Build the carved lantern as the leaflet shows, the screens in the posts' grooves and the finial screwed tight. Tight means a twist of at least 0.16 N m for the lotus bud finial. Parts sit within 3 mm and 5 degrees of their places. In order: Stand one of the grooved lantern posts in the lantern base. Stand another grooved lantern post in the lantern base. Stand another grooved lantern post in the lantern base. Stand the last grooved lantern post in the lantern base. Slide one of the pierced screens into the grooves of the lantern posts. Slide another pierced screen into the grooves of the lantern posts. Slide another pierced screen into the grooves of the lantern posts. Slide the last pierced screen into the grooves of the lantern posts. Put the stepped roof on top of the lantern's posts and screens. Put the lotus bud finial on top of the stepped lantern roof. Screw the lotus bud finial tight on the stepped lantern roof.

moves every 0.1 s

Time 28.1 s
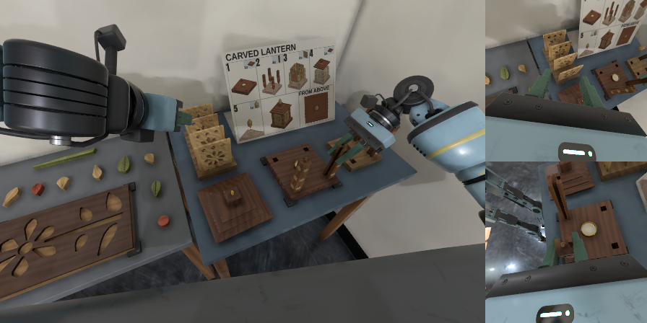C552 R561606335436571473461501592024e619581277 L468565328514571569598501479055e391498265 E493552

R500505500
R500504500
R500505500
R500500500
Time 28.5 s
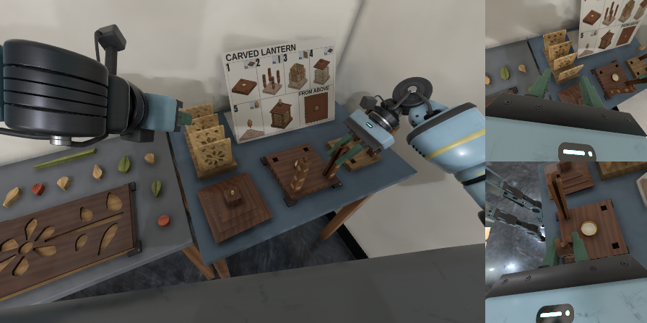C552 R561607336435571473461500592024e619581278 L468565328514570570598501479055e391498266 E493552

hold
hold
hold
hold
hold
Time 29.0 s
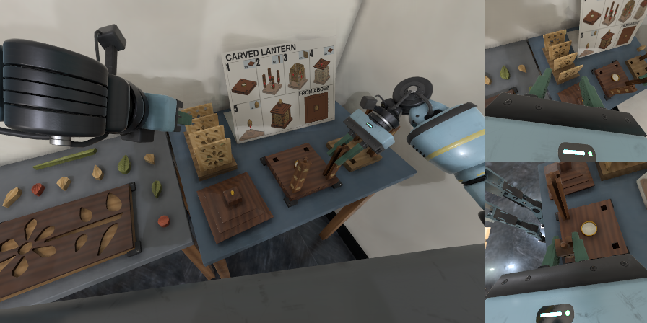C552 R561607335436571473462500592024e619581277 L468565328514571569598501479055e391498265 E493552

R500500500500500500520
hold
hold
hold
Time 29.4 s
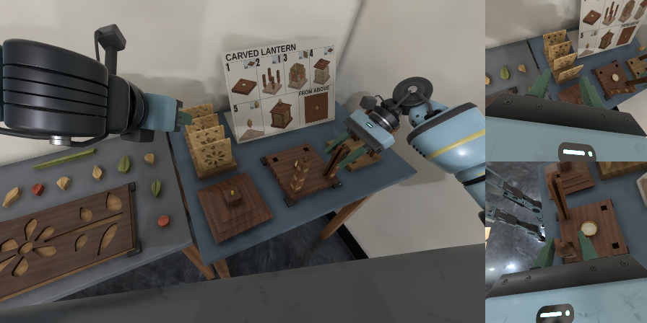C552 R561607335436571473461500592044e619581277 L468565328514571569598501479055e391498265 E493552

R500499500
R501496501
R503491501
R504485502
